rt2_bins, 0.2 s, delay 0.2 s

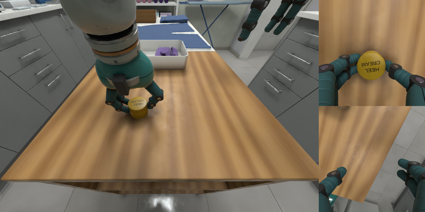R 491 -243 165, 5 0 -100, 44 -90 2, 95, tips 0 -57 146, 12 56 146, -12 56 147. L 371 54 31, 22 0 -97, 1 -100 1, 41, tips 0 29 145, 12 -28 146, -12 -29 147. Base. Head 0 48. Camera 187 0 231, 67 0 -74, 0 -100 0

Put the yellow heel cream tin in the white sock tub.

0 128 128 128 128 128 128 62 128 128 128 128 128 128 128 128 128 127 128 135 128 128 128 205 128 128 128 128 128 128 128 128 128 128 128 128 128 128
